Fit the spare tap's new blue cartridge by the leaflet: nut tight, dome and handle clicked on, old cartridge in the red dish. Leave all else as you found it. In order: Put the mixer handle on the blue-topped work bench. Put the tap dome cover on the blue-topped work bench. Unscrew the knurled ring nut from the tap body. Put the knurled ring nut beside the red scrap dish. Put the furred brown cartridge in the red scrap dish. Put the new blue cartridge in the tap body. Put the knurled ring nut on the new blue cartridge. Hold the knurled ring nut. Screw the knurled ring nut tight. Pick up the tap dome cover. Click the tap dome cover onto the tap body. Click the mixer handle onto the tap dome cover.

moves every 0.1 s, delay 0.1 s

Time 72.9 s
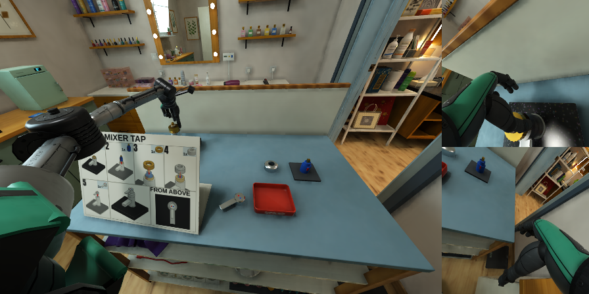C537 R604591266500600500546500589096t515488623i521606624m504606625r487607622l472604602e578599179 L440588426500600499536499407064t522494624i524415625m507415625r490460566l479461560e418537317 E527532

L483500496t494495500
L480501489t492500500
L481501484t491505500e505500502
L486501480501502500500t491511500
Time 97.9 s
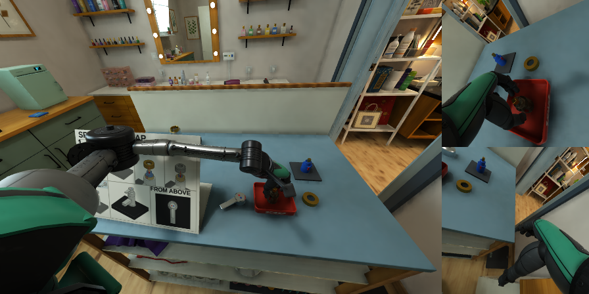C537 R604590266500600500546500589096t515488623i521606624m504606625r487607622l472604602e578599179 L540608328500600500413500451046t515484625i523423625m507422626r490459562l478460555e431551320 E527532

hold
Ll500500502
Lr500499502
Ll500500502
hold
L499500499l501500501
hold
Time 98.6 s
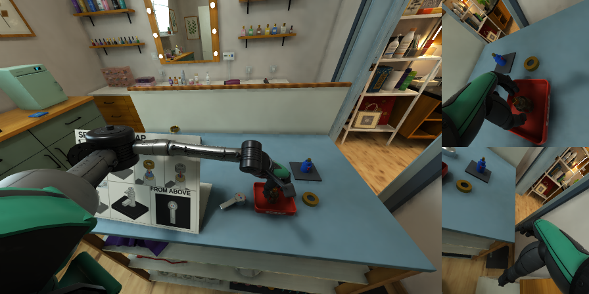C537 R604590266500600500546500589096t515488623i521606624m504606625r487607622l472604602e578599179 L540608328500600500413500451046t515484625i523422625m507422626r490459566l478460559e431551320 E527532

L499500498
L499499498
L499491498500499500500
L499481498500497500500
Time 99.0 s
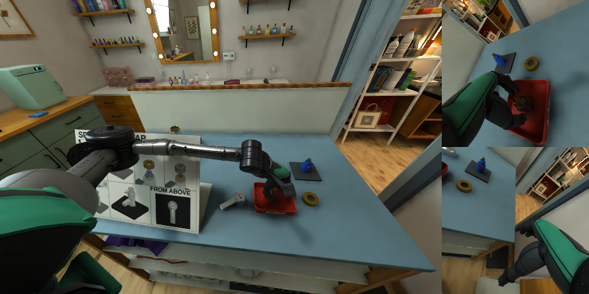C537 R604590266500600500546500589096t515488623i521606624m504606625r487607622l472604602e578599179 L540607328500600500413500450046t515484625i523422625m507422626r490459566l479460559e431550320 E527532

L499469498500495500500
L500461498500494500500
L503458501500493500500e517482506
L508458504500492500500e523482506
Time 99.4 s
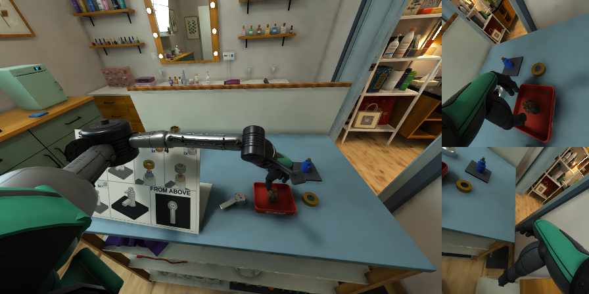C537 R604590266500600500546500589096t515488623i521606624m504606625r487607622l472604602e578599179 L540595328501600500416501445046t515484625i523422625m507422626r490459566l479460559e431546321 E527532

L517461511500491500500
L526466518500490500500
L533475523500490501500
L538482527500489500500
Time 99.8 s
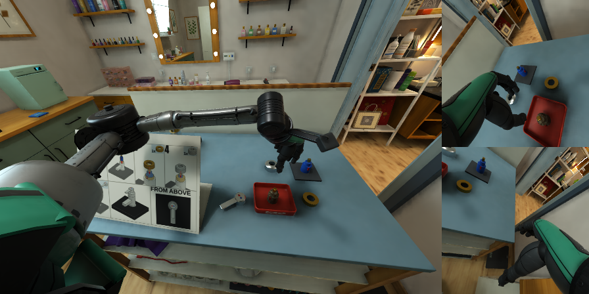C537 R604591266500600500546500589096t515488623i521606624m504606625r487607622l472604602e578599179 L548579334501600500425500434046t515484625i523422625m507422626r490459566l479460559e441539323 E527532

L540491529500489500500
L540499529500489500500e558497492
L540507529501489500500e560499487
L539513528501489499500e560504482
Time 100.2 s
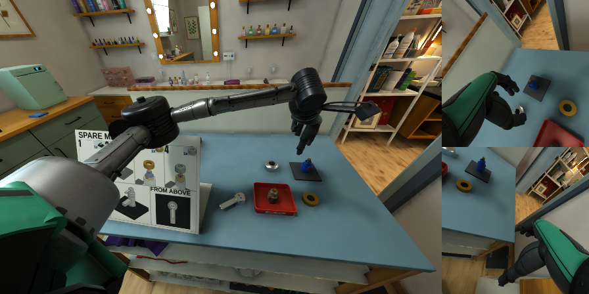C537 R604591266500600499546500589096t515488623i521606624m504606625r487607622l472604602e578599179 L565574346499600499436498423046t515484625i523422625m507422626r490459566l479460559e461535322 E527532

L534524524501488499500
L528531521501488499500
L520538511502489500500
L512541502502490500500
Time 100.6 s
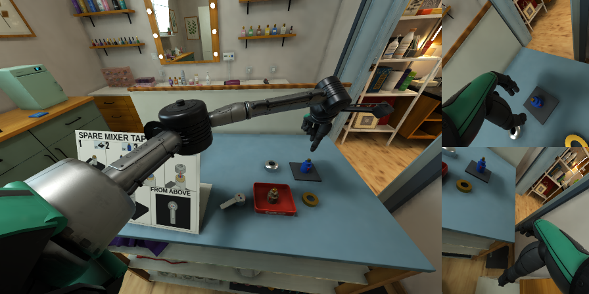C537 R604591266500600500546500589096t515488623i521606624m504606625r487607622l472604602e578599179 L582584358500600498452498412046t515484625i523422625m507422626r490459566l479460559e484539313 E527532

L505535497501492499500
L499526497501494499500
L497515496
hold
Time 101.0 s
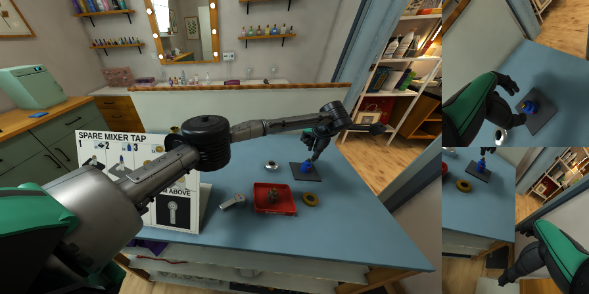C537 R604591266500600500546500589096t515488623i521606624m504606625r487607622l472604602e578599179 L584596360500600499462499408046t515484625i523422625m507422626r490459566l479460559e489543310 E527532

hold
hold
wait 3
L501498489
hold
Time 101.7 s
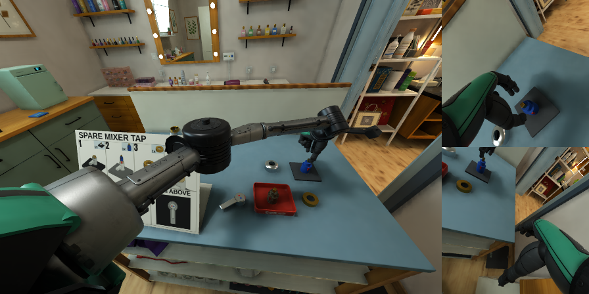C537 R604591266500600500546500589096t515488623i521606624m504606625r487607622l472604602e578599179 L584598361500600500463500407046t515484625i523422625m507422626r490459566l479460559e489544310 E527532

hold
hold
L500503488t500495500i500504500m500505500
L499509488500503500500
L499514488t500495500i500504500m500506500
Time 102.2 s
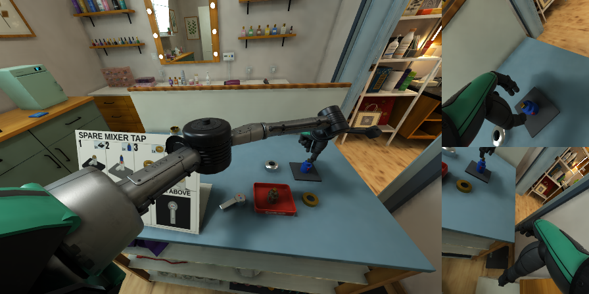C537 R604591266500600500546500589096t515488623i521606624m504606625r487607622l472604602e578599179 L584599361500600500463500407044t515483625i523423625m507423626r490459566l479460559e489544310 E527532

L499516489t500495500i500504500m500506500
L500513488t500496500i500504500m500506500
L500508489t500495500i500504500m500506500
L500503489t500495500i500504500m500506500
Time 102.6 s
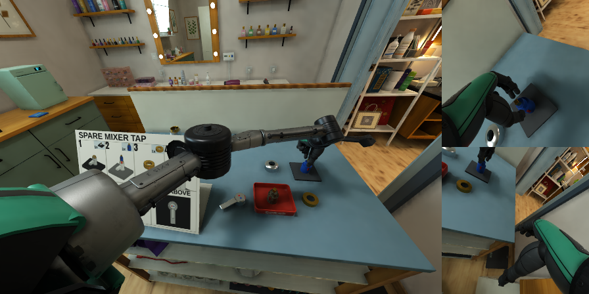C537 R604591266500600500546500589096t515488623i521606624m504606625r487607622l472604602e578599179 L584606360499600500462499407030t515476625i523429625m507432626r490459566l479460559e489548309 E527532

L500500489t500495500i500504501m500506500
L501499489t500495500i500504501m500506500
Lt500495500i500505500m500506500
Lt500500499i500507499m499501499
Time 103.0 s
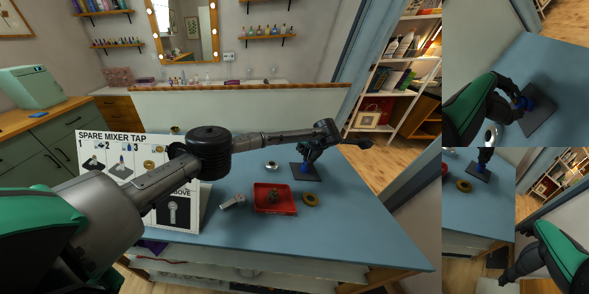C537 R604591266500600500546500589096t515488623i521606624m504606625r487607622l472604602e578599179 L584607361499600500463500407021t515472625i523434626m507438626r490459566l479460559e489548309 E527532

Lt500500499i500507499
Lt500496499i500501500m500503499
L501498488500503499500t501489498i500501499m500505499r500500499
Lt501485497i499503499m500507498r500500497l500500497
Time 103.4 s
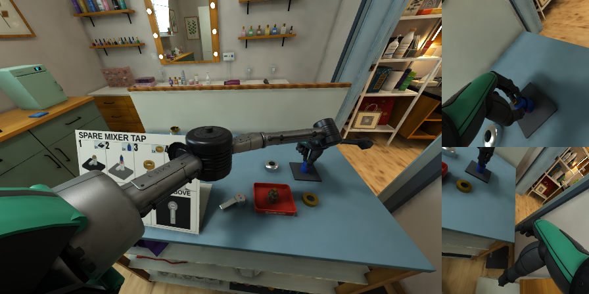C537 R604591266500600500546500589096t515488623i521606624m504606625r487607622l472604602e578599179 L584607361499600500463500407018t515472625i524438626m506440626r490459566l479460559e489548309 E527532

Li499505498
Lt501488497r500500497
L500497488r500500497l501499498
L500490488l501499498
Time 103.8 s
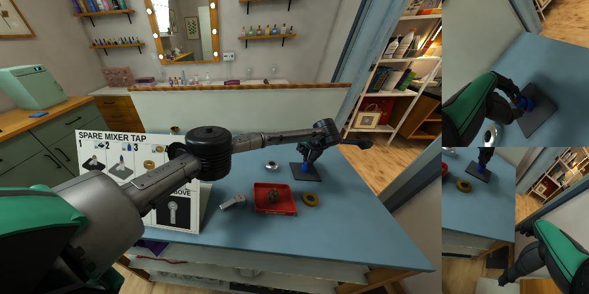C537 R604591266500600500546500589096t515488623i521606624m504606625r487607622l472604602e578599179 L584607361500600500462500407016t515470625i524438625m506440626r490459563l479460556e489548309 E527532

L501480489m499507497r500500497l500499498
L501467489e515485492
L500458489t501487497m500508497r499500497l500500498
L501452489t501487496i499506498
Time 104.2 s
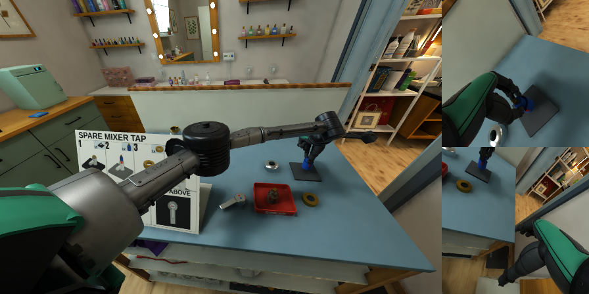C537 R604591266500600500546500589096t515488623i521606624m504606625r487607622l472604602e578599179 L583600361500600500462500407016t515470625i524437625m506440626r491459560l479459554e488544310 E527532

L501452488t501486496i499507498m500508497r500499497l500499498
L498453489500502500500
L493455492m499508496l500499499
L479461500500501500500t501485496r500499499l500500499
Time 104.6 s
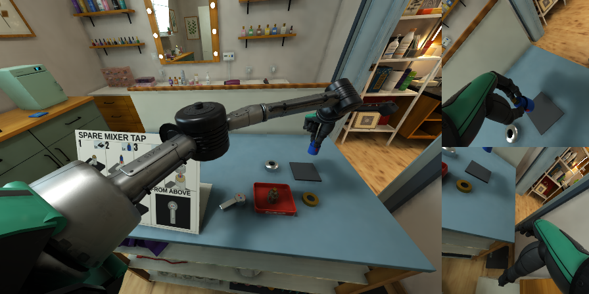C537 R604591266500600500546500589096t515488623i521606624m504606625r487607622l472604602e578599179 L583580361500600500463500407016t515470625i524438625m506440626r490459557l478458552e487535311 E527532

L465470507e483490508
L454483511500501500500m500508496r499498499e473496514
L449493513e468504514
L446500515e466508512
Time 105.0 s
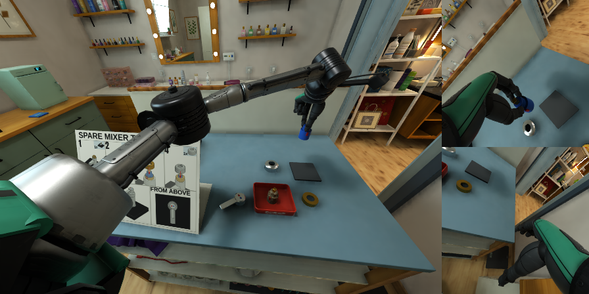C537 R604591266500600500546500589096t515488623i521606624m504606625r487607622l472604602e578599179 L570567366500600500463500407015t515470625i524438625m506441625r490458556l478458551e475530317 E527532

L446500517e466507508
L445502517e469508506
L445501517e470508503
L446501518e472507501
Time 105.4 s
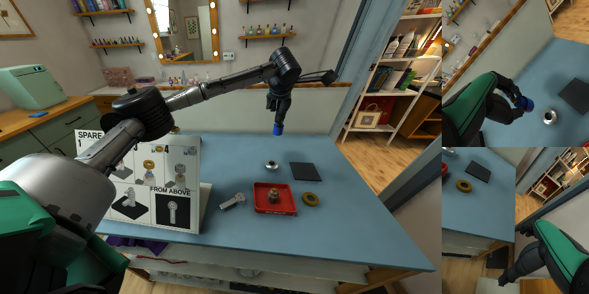C537 R604590266500600500546500589096t515488623i521606624m504606625r487607622l472604602e578599179 L548566373500600500462501407015t515470625i524438625m506441625r490457556l478458551e453531323 E527532

L446500517e473506499
L446501517e476507498
L446500517500499500500e479506497
L446501517e481505496
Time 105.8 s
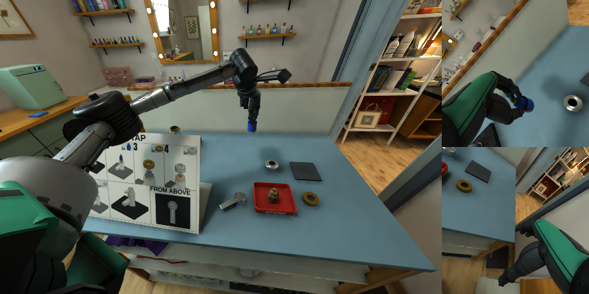C537 R604590266500600500546500589096t515488623i521606624m504606625r487607622l472604602e578599179 L525566382500600500462500407015t515470625i524438625m506441625r490457556l478458551e434533322 E527532

L447500517
L447500517
L446500516
L446500516
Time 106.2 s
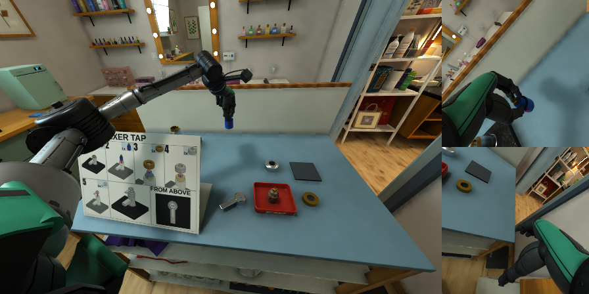C537 R604590266500600500546500589096t515488623i521606624m504606625r487607622l472604602e578599179 L503566390500600500463500407015t515470625i524438625m506441625r490457556l478458551e419535317 E527532

L446500517
L446500517e497501498
L447501516e500500500
L447500516e502500501
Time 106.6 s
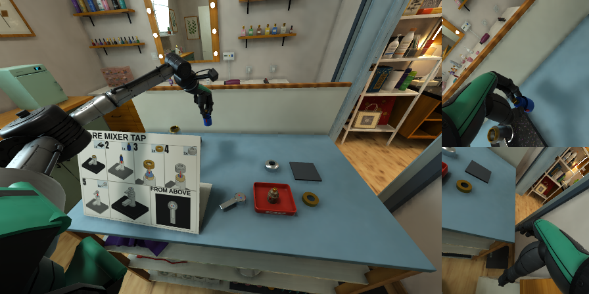C537 R604591266500600500546500589096t515488623i521606624m504606625r487607622l472604602e578599179 L480567398500600500463500407015t515470625i524438625m506441625r490457556l478458551e408536312 E527532

L447501516
L446500517
L447501516
L450502515
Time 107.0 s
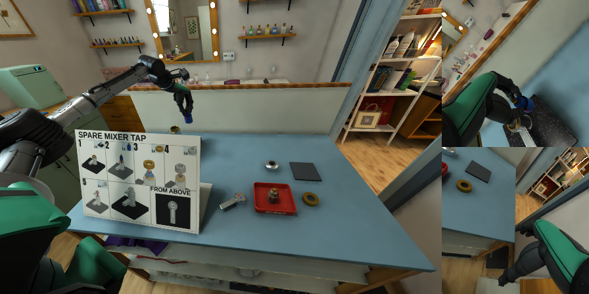C537 R604590266500600500546500589096t515488623i521606624m504606625r487607622l472604602e578599179 L458567407500600500463500407015t515470625i524438625m506441625r490457556l478458551e403536308 E527532

L456505512
L471512507
L487518502
L496518499
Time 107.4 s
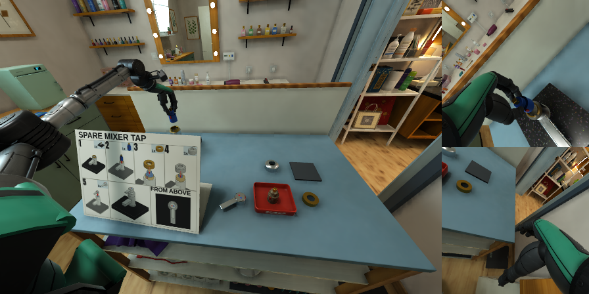C537 R604590266500600500546500589096t515488623i521606624m504606625r487607622l472604602e578599179 L440569413500600500463500407015t515470625i524438625m506441625r490457556l478458551e402536307 E527532

L499515497
L500509497
hold
hold
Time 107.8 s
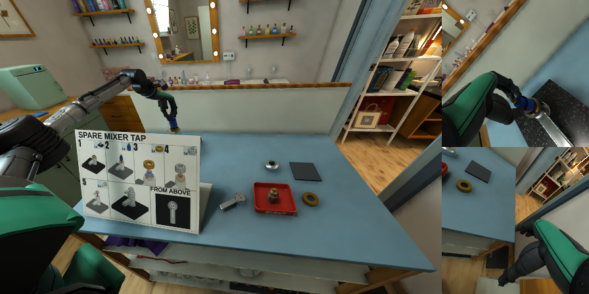C537 R604590266500600500546500589096t515488623i521606624m504606625r487607622l472604602e578599179 L439575413500600500463500407015t515470625i524438625m506441625r490457556l478458551e401538306 E527532

hold
hold
L499501497499499499500
L498502497499498499500
L498505497
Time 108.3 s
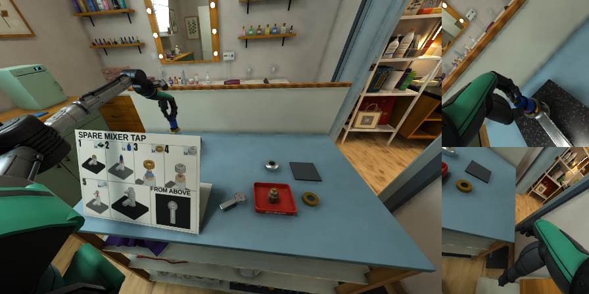C537 R604590266500600500546500589096t515488623i521606624m504606625r487607622l472604602e578599179 L439576413501600499464499407015t515470625i524438625m506441625r490457556l478458551e401538306 E527532

L499507497t502485496m500509496
L499509497
L499509497
L499509497
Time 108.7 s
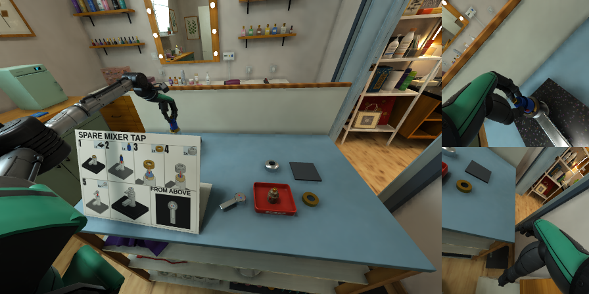C537 R604590266500600500546500589096t515488623i521606624m504606625r487607622l472604602e578599179 L439578413501600499465499406016t516470625i524438625m506441625r490457556l478458551e401539306 E527532

L500509498
L500509497
L500509497
L499508497
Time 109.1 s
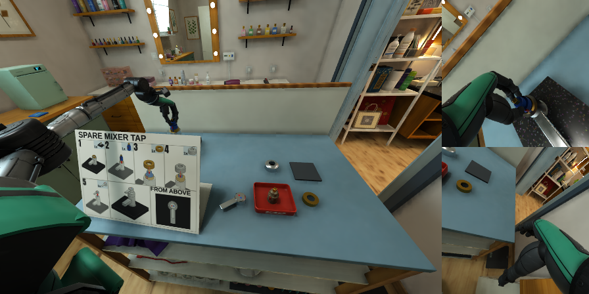C537 R604590266500600500546500589096t515488623i521606624m504606625r487607622l472604602e578599179 L439582413501600499465499406016t516470625i524438625m506441625r490457556l478458551e401540306 E527532

L499508497
L500509497e520502516
L500508497
hold
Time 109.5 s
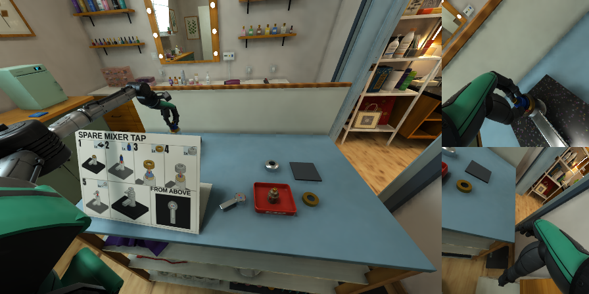C537 R604590266500600500546500589096t515488623i521606624m504606625r487607622l472604602e578599179 L439586413501600499465499406016t516470625i524438625m506441625r490457556l478458551e400540306 E527532

L499503497
hold
hold
L499500498
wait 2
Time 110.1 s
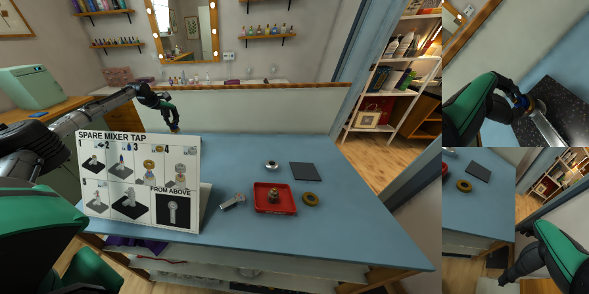C537 R604590266500600500546500589096t515488623i521606624m504606625r487607622l472604602e578599179 L439586413501600499465499406016t516470625i524438625m506441625r490457556l478458551e400540306 E527532

L499501497
Lt500486496
Lt500494498i499503499m500504498
L500502497t500501500i500499500m500499500
Lt500501500
L499502497t500501500i500498500m500498500
Lt500502500i500498500m500498500
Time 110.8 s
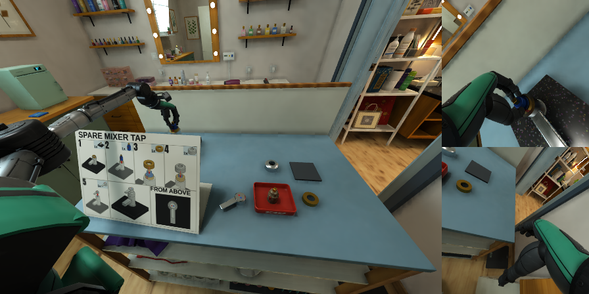C537 R604590266500600500546500589096t515488623i521606624m504606625r487607622l472604602e578599179 L439586413501600499465499406019t516472625i524437625m506440625r490457556l478458551e400540306 E527532

Lt500504500i500496500m500496500
Lt500508500i500491500m500487500r500502504l500502504
Lt500512500i500486500m500479500l500501503
Lt500515500i500484500m500481500r500502507l501502506
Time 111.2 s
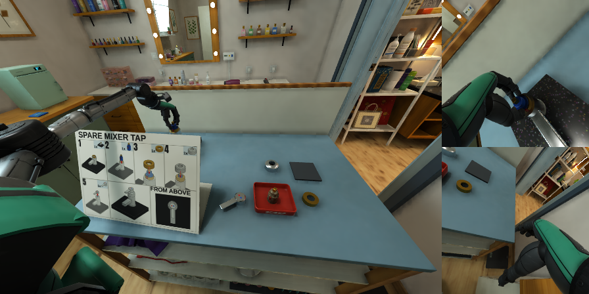C537 R604590266500600500546500589096t515488623i521606624m504606625r487607622l472604602e578599179 L439586413501600499465499406028t515476625i524431625m506434625r490457557l478459552e400540306 E527532

Lt500517500i500483500m500484500r500500504l501500503
Lt500511500i500489500r500500504l500500503
Ll500500502
Lr500500502
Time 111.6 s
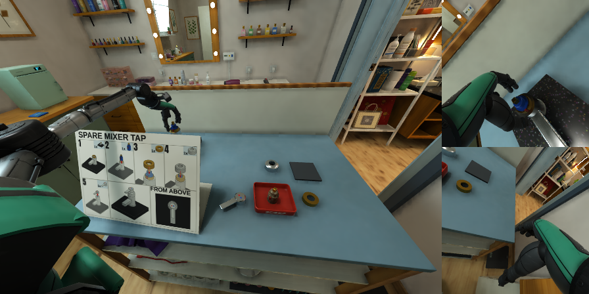C537 R604590266500600500546500589096t515488623i521606624m504606625r487607622l472604602e578599179 L439586413501600499465499406069t515495625i524411625m506411625r490459564l478460557e400540306 E527532

Lr500500502
Ll501500501
Lr500501501
hold
L500499497
hold
L499498498
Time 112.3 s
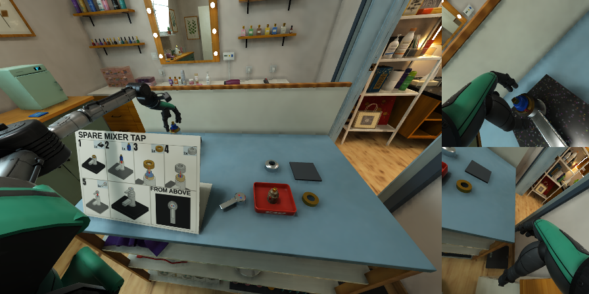C537 R604590266500600500546500589096t515488623i521606624m504606625r487607622l472604602e578599179 L439586413501600499465499406071t515496625i524410625m506410625r490460566l479461559e400540306 E527532

L499491498500498500500
L499479497500496500500
L503467495500494500500
L508460492500492500500
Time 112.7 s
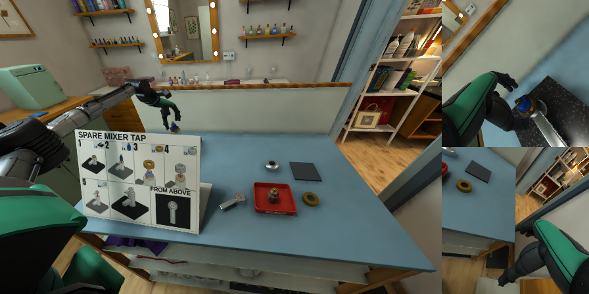C537 R604590266500600500546500589096t515488623i521606624m504606625r487607622l472604602e578599179 L439580413501600499469499405071t515496625i524410625m506410625r490460566l479461559e400538306 E527532

L519462485500492500500
L531470478500493500500
L540480473500495500500
L544488470500496500500e518496514
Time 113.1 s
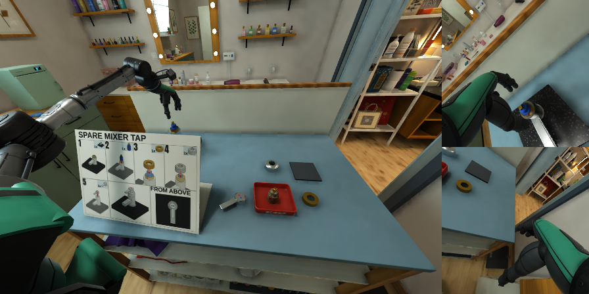C537 R604590266500600500546500589096t515488623i521606624m504606625r487607622l472604602e578599179 L449565407501600499479499402071t515496625i524410625m506410625r490460566l479461559e400535306 E527532

L546493469500496500500
L546494469500496500500
L547494469500497500500
L547493469500497500500
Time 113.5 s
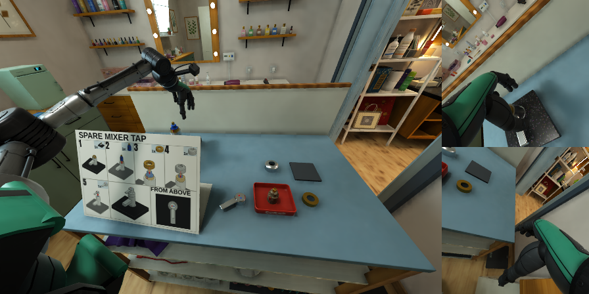C537 R604591266500600500546500589096t515488623i521606624m504606625r487607622l472604602e578599179 L467562396500600500484500401071t515496625i524410625m506410625r490460566l479461559e401534307 E527532

L546494469499497500500e534495523
L546495468499497500500
L547495468500497500500
L547496468500497499500
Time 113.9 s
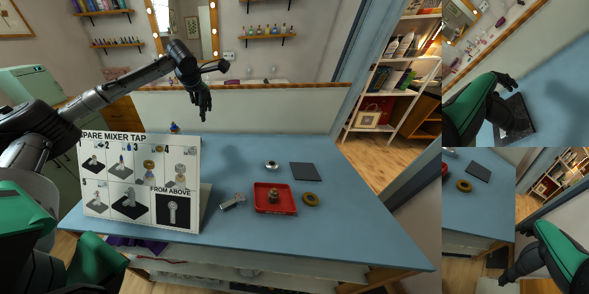C537 R604591266500600499546500589096t515488623i521606624m504606625r487607622l472604602e578599179 L487559383500600500489500401071t515496625i524410625m506410625r490460566l479461559e408532312 E527532

L547498469500496499500
L547500469499496500500
L547501468499497500500e553495518
L547502468500497500500e552495514
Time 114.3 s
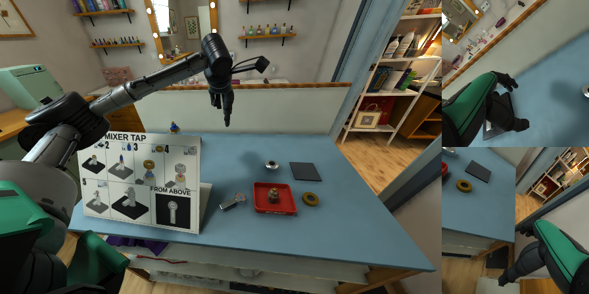C537 R604590266500600500546500589096t515488623i521606624m504606625r487607622l472604602e578599179 L507558370500600500495500400071t515496625i524410625m506410625r490460566l479461559e422531318 E527532

L547503468500497500500e554497511
L547505468500497500500
L546508468500496500500
L546508469500496500500
